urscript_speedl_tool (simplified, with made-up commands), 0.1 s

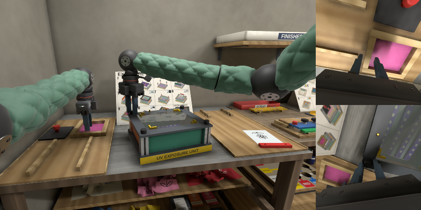R -111 229 701, 0 100 0, 75 0 -66, 29. L -301 295 690, 0 100 1, -17 -1 99, 34. Base. Camera 353, 0 28 96, 100 0 0

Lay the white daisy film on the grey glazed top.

right: speedl(in_tool([0.007, -0.004, -0.071, 0.00, 0.00, 0.00]), a=5)
right: rq_move(189)
left: speedl(in_tool([0.000, 0.000, 0.000, 0.00, 0.00, 0.00]), a=5)
left: rq_move(177)
set_base([0.000, 0.000, 0.00])
